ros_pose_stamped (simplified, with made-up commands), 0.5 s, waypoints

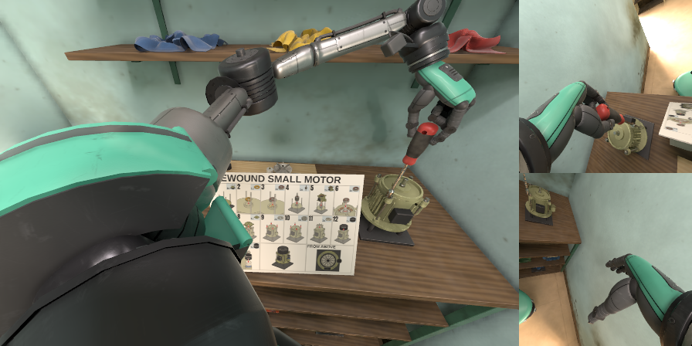R 260 -376 481, 0 0 -100, 99 14 0, 96, tips 15 -12 123, 21 106 124, 4 106 125, -13 107 122, -28 104 102. L 544 182 393, 8 -1 -100, -5 100 -1, 14, tips 15 -27 124, 15 -67 125, 7 -45 63, -10 -43 56, -22 -42 51. Base. Head 57 39. Camera 50 72 586, 42 65 -63, 84 -55 -1
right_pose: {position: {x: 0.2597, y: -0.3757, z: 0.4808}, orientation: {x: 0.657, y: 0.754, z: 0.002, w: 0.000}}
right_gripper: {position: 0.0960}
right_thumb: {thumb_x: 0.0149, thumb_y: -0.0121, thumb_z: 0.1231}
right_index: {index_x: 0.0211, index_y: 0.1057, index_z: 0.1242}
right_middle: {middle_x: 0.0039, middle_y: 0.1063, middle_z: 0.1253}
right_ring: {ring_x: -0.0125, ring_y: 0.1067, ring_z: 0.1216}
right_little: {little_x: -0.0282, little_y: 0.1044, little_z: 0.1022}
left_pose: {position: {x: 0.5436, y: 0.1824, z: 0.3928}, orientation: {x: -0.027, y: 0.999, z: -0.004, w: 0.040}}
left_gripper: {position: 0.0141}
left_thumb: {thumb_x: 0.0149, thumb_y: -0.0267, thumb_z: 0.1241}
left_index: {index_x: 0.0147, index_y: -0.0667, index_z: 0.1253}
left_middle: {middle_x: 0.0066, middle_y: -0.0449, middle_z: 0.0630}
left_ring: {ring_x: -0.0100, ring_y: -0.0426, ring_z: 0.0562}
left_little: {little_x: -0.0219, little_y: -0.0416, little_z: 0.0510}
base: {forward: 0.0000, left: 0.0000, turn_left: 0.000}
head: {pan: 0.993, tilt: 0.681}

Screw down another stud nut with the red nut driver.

right_pose: {position: {x: 0.2591, y: -0.3761, z: 0.4810}, orientation: {x: 0.657, y: 0.754, z: 0.002, w: 0.001}}
left_pose: {position: {x: 0.5418, y: 0.1814, z: 0.3932}, orientation: {x: -0.523, y: 0.849, z: -0.070, w: 0.036}}
left_gripper: {position: 0.0000}
left_thumb: {thumb_x: 0.0194, thumb_y: -0.0637, thumb_z: 0.1081}
left_index: {index_x: 0.0217, index_y: -0.0293, index_z: 0.1081}
left_middle: {middle_x: 0.0065, middle_y: -0.0452, middle_z: 0.0634}
left_ring: {ring_x: -0.0101, ring_y: -0.0427, ring_z: 0.0560}
left_little: {little_x: -0.0215, little_y: -0.0417, little_z: 0.0509}
head: {pan: 0.992, tilt: 0.681}
